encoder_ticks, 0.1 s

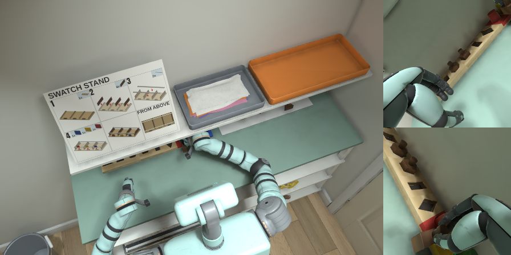R joints 59 30 -33 101 58 -95 61, 600 -65 85, 12 4 -99, 93 35 13, 11, tips 12 26 104, 17 50 105, 3 49 105. L joints 25 46 -8 142 64 -113 77, 457 229 104, 20 -1 -98, -97 9 -21, 29, tips 13 -19 104, 18 -60 105, 3 -60 105. Torso joints 173. Base. Camera -142 106 1449, 51 -15 -85, -34 -94 -4
2715,2394,1671,3195,2712,971,2747,11,12,26,104,17,50,105,3,49,105,2335,2573,1952,3666,2776,767,2926,29,13,-19,104,18,-60,105,3,-60,105,173,0,0,2048

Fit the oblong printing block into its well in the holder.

2757,2343,1642,3139,2713,1009,2692,0,14,42,99,16,39,101,4,46,104,2334,2573,1953,3666,2776,768,2925,29,13,-19,104,18,-60,105,3,-60,105,173,0,0,2048
